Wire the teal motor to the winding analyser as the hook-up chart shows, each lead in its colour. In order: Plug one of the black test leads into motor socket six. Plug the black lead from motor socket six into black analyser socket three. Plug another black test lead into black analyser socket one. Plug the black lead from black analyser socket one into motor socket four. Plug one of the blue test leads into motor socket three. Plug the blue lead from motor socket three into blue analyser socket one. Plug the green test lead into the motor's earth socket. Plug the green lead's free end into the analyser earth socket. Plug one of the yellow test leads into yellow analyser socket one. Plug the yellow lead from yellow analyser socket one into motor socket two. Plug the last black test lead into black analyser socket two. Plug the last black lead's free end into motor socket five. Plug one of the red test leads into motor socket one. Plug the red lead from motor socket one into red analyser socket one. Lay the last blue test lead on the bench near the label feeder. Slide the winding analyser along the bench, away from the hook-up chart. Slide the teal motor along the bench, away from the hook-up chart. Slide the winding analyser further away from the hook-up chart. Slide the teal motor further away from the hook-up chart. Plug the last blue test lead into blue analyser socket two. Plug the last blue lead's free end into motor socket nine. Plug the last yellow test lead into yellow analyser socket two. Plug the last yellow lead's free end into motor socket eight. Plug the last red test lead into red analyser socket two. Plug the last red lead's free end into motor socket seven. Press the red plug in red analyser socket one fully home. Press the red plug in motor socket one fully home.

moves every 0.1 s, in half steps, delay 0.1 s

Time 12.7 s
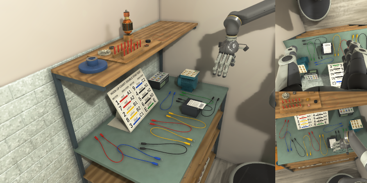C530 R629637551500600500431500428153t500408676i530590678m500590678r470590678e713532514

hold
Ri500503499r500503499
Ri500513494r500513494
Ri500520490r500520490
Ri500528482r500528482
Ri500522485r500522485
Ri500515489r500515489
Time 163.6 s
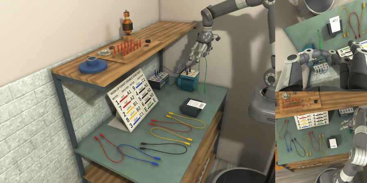C530 R606634599496600497419495441000t500488658i530594676m500506661r470594676e663536523

R500558500
R500570500e498508524
R500566500
R500564500
R504566502
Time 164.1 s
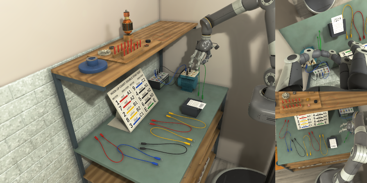C530 R606652599496600497419495441000t500488658i530594676m500506661r470594676e661539530

R521566514
R540566529
R549566536
R548568535501500501500
R547566533
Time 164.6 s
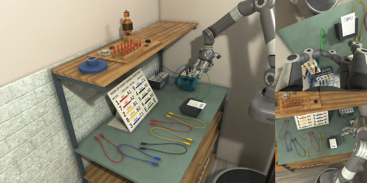C530 R616671606496600497419495441000t500488658i530594676m500506661r470594676e661544540

R550566533
R551566535
R549566536
R548566535
R548566535
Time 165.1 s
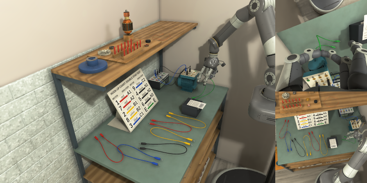C530 R630690616496600496419494441000t500488658i530594676m500506661r470594676e663552554

R548566535
R548566535
R548566535
R548566535
R548566535
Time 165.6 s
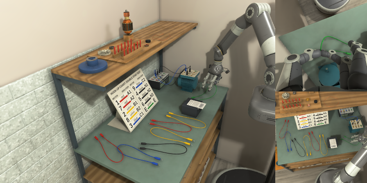C530 R643709625496600497419494441000t500488658i530594676m500506661r470594676e667564568

R550566533
R550566533
R545562532
R526544520
R508522506
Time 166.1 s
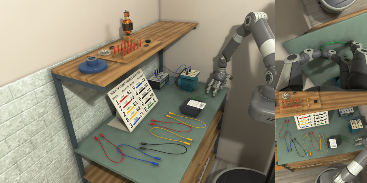C530 R655725634495600496419494441000t500488658i530597674m500506661r470596676e674577578

hold
hold
R499508499
hold
Ri500497502m500473480r500499501
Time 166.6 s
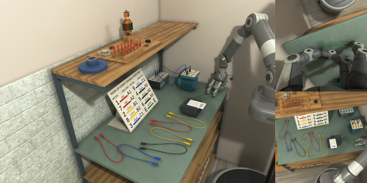C530 R655725634494600495419492441000t500488658i530598674m500506661r470596675e675578579

Rt500510492i500504499m500482486r500506497
Rt500498497i500513493m500500495r500509495
Rt500490500i500519489m500513499r500520488
Rt500488501i500518488m500515500r500521487
R496500498t500489502i500517487m500514502r500518488
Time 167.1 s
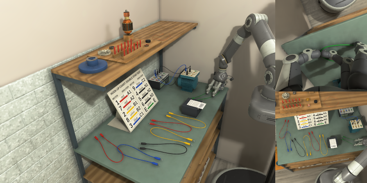C530 R655726634495600496419494441010t500482657i530615665m500515659r470615665e674578579

Rt500495501m500506501r500510492
Ri500506495
R500500500
Rr500503497
R500496500
R500488500
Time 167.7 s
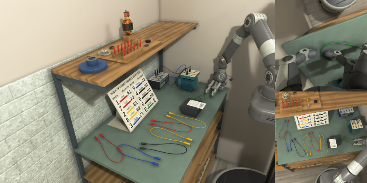C530 R655726634496600497419495441021t500477658i530625656m500521660r470623659e673578579

R500476500
R500462500
R501450499
R500436500
R500428500
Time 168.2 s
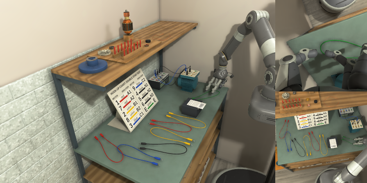C530 R655716634496600497419495441021t500477658i530625656m500521660r470622659e674570573

R500428500
R500436500
R499462499
R499488499
R499500501
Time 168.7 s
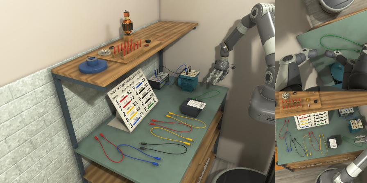C530 R655701633496600497419495441021t500477658i530625656m500521660r470622659e675562567

hold
hold
hold
R499490493499518499500
R501476483499540499500
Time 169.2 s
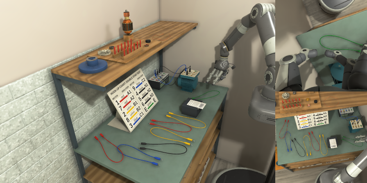C530 R655701633496600497418495443021t500477658i530625656m500521660r470622659e675563567

R497464470497560500500
R495458462496576498500
R490458460494582497500
R485460460494582497500
R483464461494582497500
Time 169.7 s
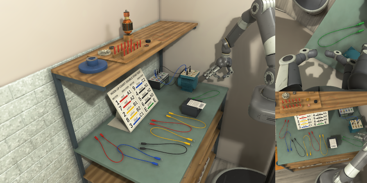C530 R653690623495600497401496514021t500477658i530625657m500521660r470622659e667552555

R482468465494582497500
R476476471494582497500
R473482476494582497500
R470488482494582497500
R468494483494582497500
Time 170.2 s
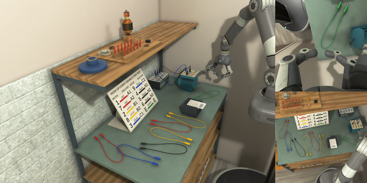C530 R646683616495600497441500581021t500477658i530625657m500521660r470622659e659547546

R467498487494580497500
R462502491496580496500
R459506491496580496500
R458510493496580496500
R458512495497580494500
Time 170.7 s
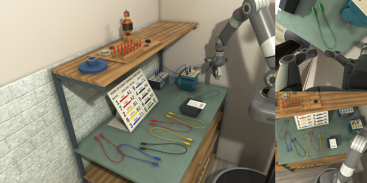C530 R635684613496600496516505599021t500477658i530625657m500521660r470622659e648549543

R456514497497582494500
R455518495499582496500
R453522497499582496500
R451524496499582496500
R449526495499580496500
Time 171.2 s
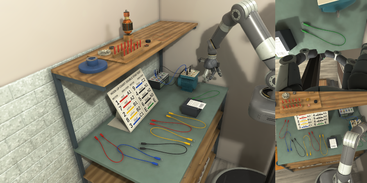C530 R623690612498600496582504556021t500477658i530625656m500521660r470622659e632555541

R448530494499580493500
R448532494499582493500
R446536495500582494500
R448540494500582494500
R449542492502582493500
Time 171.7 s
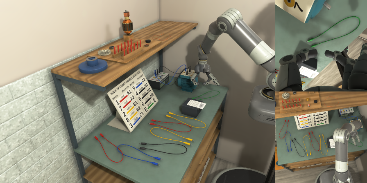C530 R609698610500600495599499488021t500477658i530625656m500521660r470622659e618564538

R449546492503580494500
R455550492503578494500
R465550494502572496500
R478544496502554496500
R489536497501536499500
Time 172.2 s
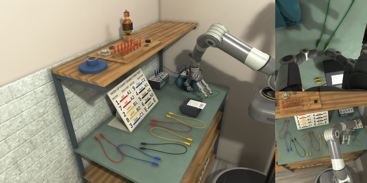C530 R597712608503600495562494422021t500477658i530625657m500521660r470622659e598584533

R497520500503516500500
R500506500501504501500
R500500500500500500500
hold
hold
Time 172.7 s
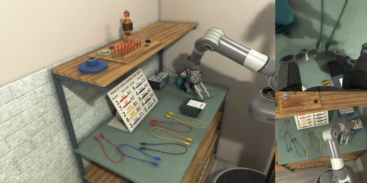C530 R597715608503600496556495417021t500477658i530625656m500521660r470622659e597586532

R503522503
R507542505500502500500
R505546506
R505538506
R504532502
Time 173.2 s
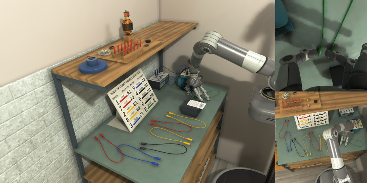C530 R598724609503600495555494417021t500477658i530625656m500521660r470622659e596592536

R500524500
R500512500
hold
hold
Rt500505500m500497502r500502498
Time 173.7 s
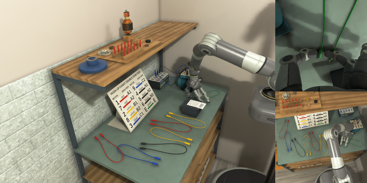C530 R598726610503600495555494417019t500477658i530625656m500519659r470622659e595594537

R499508499
Rt500505500
Rt500504500m500497502
Rt500504500
Rt500504499m500497501
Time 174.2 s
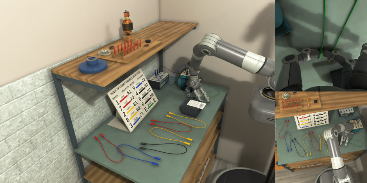C530 R598726610504600495555494417008t500483659i530625656m500514659r470621660e595594537

Rt500504499m500496501
Rt500501500
Rt500502498i500497502m500496498r500502498
Ri500495504r500501499
Rt500504498i500494505m500495497r500499500
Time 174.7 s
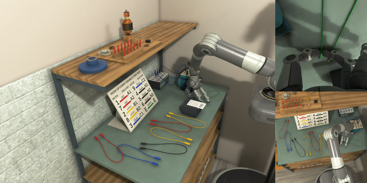C530 R598726610504600495555494417005t500485658i530622659m500513659r470620661e595594537

Rm500495498
Rt500504498i500495504m500494498r500500499
Rt500504498i500495504m500493498r500502498
Rt500505498i500495504m500492497r500503498
R499496499506496500500
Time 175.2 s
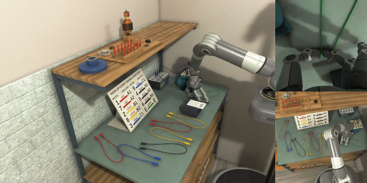C530 R598726610504600495556494417004t500485658i530615665m500513659r470614666e595594537

R500474497511490500500t500506497i500497502m500491496r500503497
R503448500523480498500i500497502m500489495
R507430505533466494500t500507496i500497502m500488494r500501499
R508430509539458492500
R511436512540456490500t500509495i500497502m500487492r500503498
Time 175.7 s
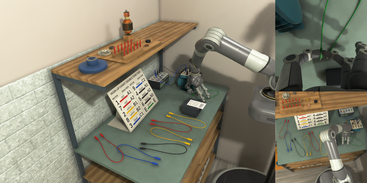C530 R599713611505598519574509434004t500485658i530611667m500513660r470613667e597580523

R515442513539456489500
R516448515537458487500i500497502m500485491r500502498
R515456516535462487500
R518462516530466489500t500510494i500497502m500484490r500499500
R522464518529468490500t500511494m500483490r500496503
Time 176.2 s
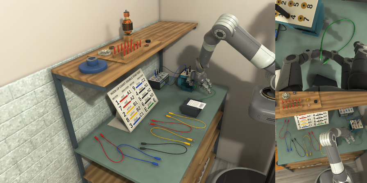C530 R603699616501586551595516472004t500486658i530608670m500513660r470614665e609563519

R522462521529468490500i500497501m500482489r500493504e590442553
R523458525532466490500e577458546
R523456528534464490500t500512493i500498501m500481488r500495503e568470541
R525452534537466490500i500498501m500480487r500495503
R529452541540468493500
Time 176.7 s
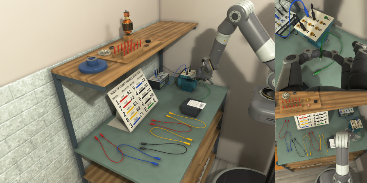C530 R609688623490569571599510505004t500486658i530605671m500513660r470607670e626553529

R526452546540470496500t500513492i500497502m500479486r500495503
R528454551538474497500
R523454558540480499500t500514491i500497502m500477485r500497502
R516452564542486502500
R507458572542492505500t500515491i500497501m500476484r500497501
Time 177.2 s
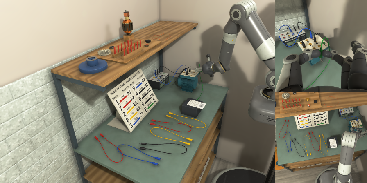C530 R615674637472540587595499531004t500486658i530601673m500513660r470601673e633553539

R498470578542498510500
R491494576538502514500t500515490i500497501m500475482r500498501
R487524569533504516500t500516489i500498501m500474481r500498501
R491542552525504515500
R495550529515504511500i500498501r500497501
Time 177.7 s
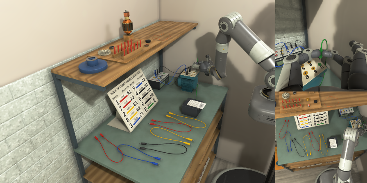C530 R612671656469506595595498531004t500486659i530597675m500513660r470598675e627571557

R498538513e482554528
R501518504e488524508
hold
hold
hold
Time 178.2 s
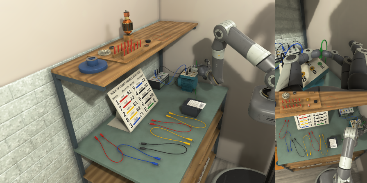C530 R612677659470500595595500530004t500486659i530596675m500513660r470595676e624583563

hold
R499500499
R499502499
R498512491
R498520489
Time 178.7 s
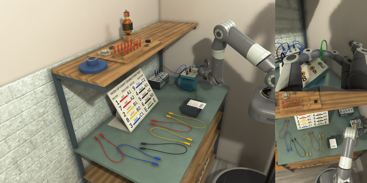C530 R612678658470500595595500530004t500486659i530596675m500513660r470595676e623584564

R497516497
R498510507
R498508510
R500510506
R501510501
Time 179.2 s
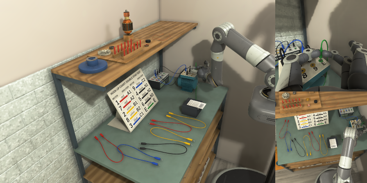C530 R611682659470500595595500530004t500486659i530596675m500513660r470595676e622587565

R501510499
R500510497t500516490i500499501m500473480r500499501
R500510497
R500510497
R500508497
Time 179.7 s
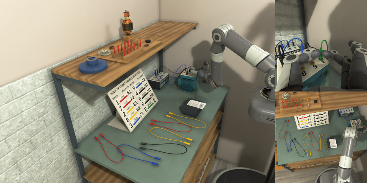C530 R611683659470500595595500530003t500486659i530595676m500513660r470595677e622589566

hold
hold
R500502500t500511494m500481488
R500500500t500503499m500495498
R500498500t500499500m500501500
R500496500t500497500m500503500
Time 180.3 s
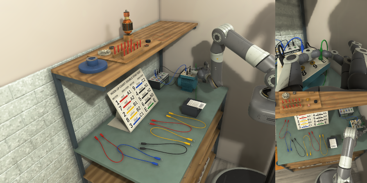C530 R611683659470500595595500530004t500486659i530595676m500513661r470594677e622589566

R500480503t500496500m500504500
R501466504t500494500i500504498m500505500r500504498
R501476501i500516491m500503500r500517491
Rt500497499i500519489r500523486
Rt500499499i500519488r500522486
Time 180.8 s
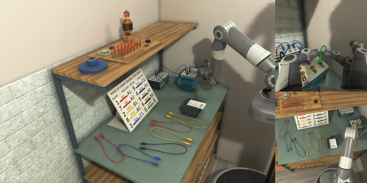C530 R612679659470501595595500530014t500480659i530604672m500518661r470604672e623584564

Rt500500499i500515489r500513490
Rt500506500i500512491m500495500r500510492
Rt500505500
Rt500505500m500494500
Rt500504500m500494500
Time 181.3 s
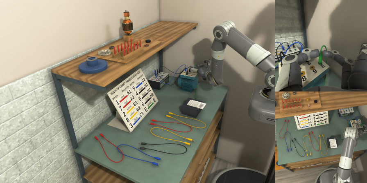C530 R612679659470500595595500530006t500484658i530624657m500513661r470625657e623584564

Rt500504500m500494500
Rt500504500
Rt500504500
R499506499t500500499m500498499
R501514499t500503498i500498502m500493496r500498502
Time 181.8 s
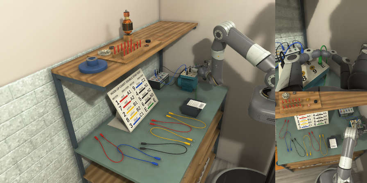C530 R611679659470500595595500530000t500488659i530624657m500509661r470625657e623585564

R501518499i500496503r500496503
R501520499t500504497i500495504m500492496r500495504
R503524497t500505497i500496504m500491495r500496503
R502528496i500493505r500493505
R502524496t500506496m500490494r500493505
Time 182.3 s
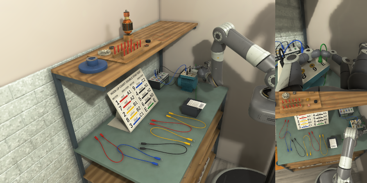C530 R612681659470499595595500530000t500487659i530618662m500508661r470619662e623588566

Rm500489494
R501514499t500507496i500497502m500489493r500496503
R501508499t500507495m500488492
Rt500508495i500498502m500487492r500498502
hold
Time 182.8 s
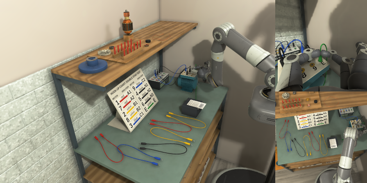C530 R612681659470500595595500530000t500487659i530612666m500508661r470612667e623587566

Rt500509494i500497502m500486491r500497502
hold
R501506499t500507496i500499501m500488493r500499501
R500500500t500502499i500502499m500496498r500502499
R500496500t500499500m500501500
R500494500t500497500m500502500
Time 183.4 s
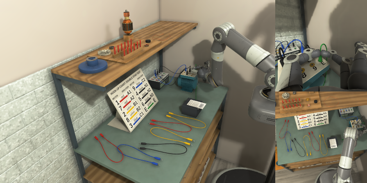C530 R612681659470500595595500530000t500487659i530611668m500508661r470611668e623586565

Rt500496500m500504500
Rt500495500i500501499m500506500r500501499
R499500499t500491499i500507495m500511499r500507495
R502498490t500494499i500510492r500510492
R507496478i500510492r500510492
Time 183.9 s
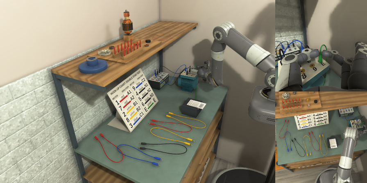C530 R612681659470500595595500530010t500481659i530613666m500514661r470613667e623586565

R512494462i500507494r500507494e499490493
R516492450e496488490
R520490436r500503498e500482489
R523488427i500501499e503480489
R518486440494500503500
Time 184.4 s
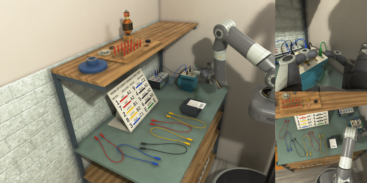C530 R616678645470501595595500530020t500477658i530624658m500521660r470625657e623581562

R510488455483498505500
R500498465469498507500r500502498
R493510466460498507500r500502498
R487520468457498507500
R486526472454498507500
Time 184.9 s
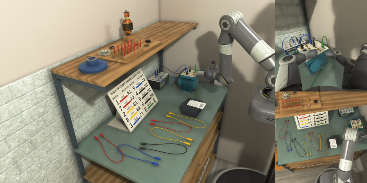C530 R617678634469520593595511530020t500477658i530624657m500521660r470623659e628568554

R485526475455498504500
R485526475456500502500r500503497
R484526474456500502500
R485524475456502500500
R490522474456504497500
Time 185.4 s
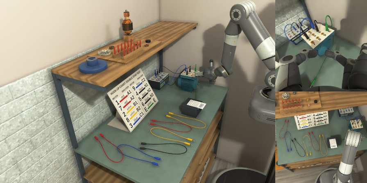C530 R612687625467556576594528521020t500477658i530624657m500521660r470622659e639553544

R487522471456504494500
R486522470458504493500
R486522470458506493500
R487520468458508490500
R486518467459510488500
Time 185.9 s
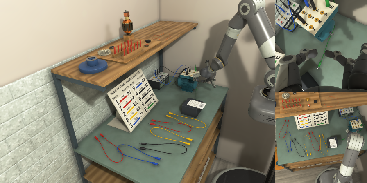C530 R609694617474583550596527504020t500477658i530624657m500521660r470622659e645549541

R482520465460512486500
R482520465460514486500
R479520465460516483500e481522520
R477522464461518481500
R477524466464518481500
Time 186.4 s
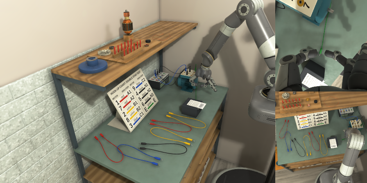C530 R605699606492598518598511483020t500477658i530624657m500521660r470622659e641553545

R477530469467518482500
R484538477479514486500
R488540484492508494500
R495524491497504497500
R500508497
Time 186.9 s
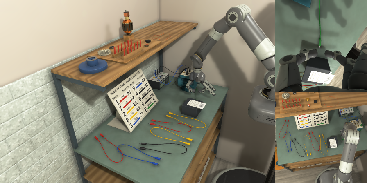C530 R601708599505600498595495470020t500477658i530624657m500521660r470622659e632562550

hold
hold
R501532507
R504562513
R504570513
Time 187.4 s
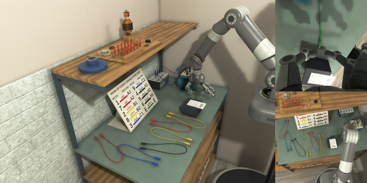C530 R601713600506600498595494470020t500477658i530624657m500521660r470622659e629566553

R502560509
R500546503501500501500
R500534500e498522518
R500518500
hold
